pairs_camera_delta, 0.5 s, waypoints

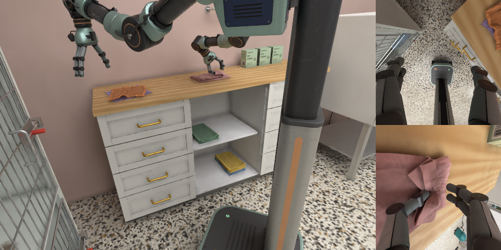R 209 -369 1462, 62 58 53, 70 -71 -3, 33, tips 0 -27 145, 12 23 147, -12 24 147. L -369 -223 851, 7 90 44, 40 -43 81, 126, tips 0 75 145, 12 -74 147, -12 -74 147. Camera 1249, -7 -90 -44

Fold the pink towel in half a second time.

R: position x=-16 y=-2 z=-5 rotation rx=-1.2 ry=-1.3 rz=+2.6 grip=+2 thumb thumb_x=+0 thumb_y=-1 thumb_z=+2 index index_x=+0 index_y=+0 index_z=+0 middle middle_x=+0 middle_y=+0 middle_z=+0 | L: position x=+0 y=+0 z=+0 rotation rx=+0.1 ry=+0.0 rz=+0.0
